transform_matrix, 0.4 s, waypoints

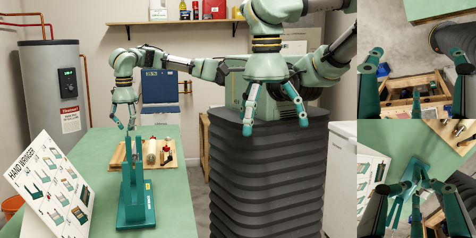R 489 -186 248, -1 0 -100, -97 26 1, 27, tips 0 -20 145, 20 10 146, -20 10 146. L 316 412 367, 0 0 -100, 0 -100 0, 142, tips 0 82 147, 71 -41 147, -71 -41 147. Base. Camera 747 994 539, -36 -91 -22, -93 37 -3
right matrix: -0.261 -0.965 -0.007 0.489 -0.965 0.261 0.002 -0.186 0.000 0.007 -1.000 0.248; gripper: 0.027; thumb: 0.000 -0.020 0.145; index: 0.020 0.010 0.146; middle: -0.020 0.010 0.146
left matrix: 1.000 0.001 -0.001 0.316 0.001 -1.000 -0.002 0.412 -0.001 0.002 -1.000 0.367; gripper: 0.142; thumb: 0.000 0.082 0.147; index: 0.071 -0.041 0.147; middle: -0.071 -0.041 0.147
base: 0.000 0.000 0.000

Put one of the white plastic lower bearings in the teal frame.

right matrix: -0.261 -0.965 -0.025 0.491 -0.965 0.261 0.015 -0.188 -0.008 0.028 -1.000 0.220; gripper: 0.012; thumb: 0.000 -0.020 0.146; index: 0.016 0.009 0.145; middle: -0.016 0.009 0.145
left matrix: 1.000 0.001 -0.001 0.317 0.001 -1.000 -0.001 0.412 -0.001 0.001 -1.000 0.367
